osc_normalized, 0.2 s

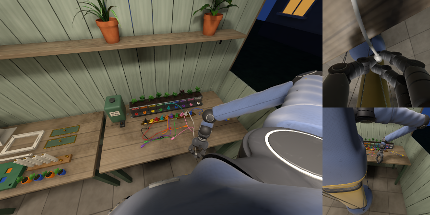R 277 -394 865, -23 18 -95, -69 -73 3, 0, tips 0 -11 175, 15 17 179, -15 -1 173. Base. Camera 126 -41 1736, 61 -26 -75, -40 -92 0

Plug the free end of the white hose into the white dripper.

[-0.002, 0.004, 0.020, 0.000, 0.000, 0.000, 1.00, 0.000, 0.000, 0.000, 0.000, 0.000, 0.000, 0.000, 0.000, 0.000, 0.000, 0.000, 0.000]
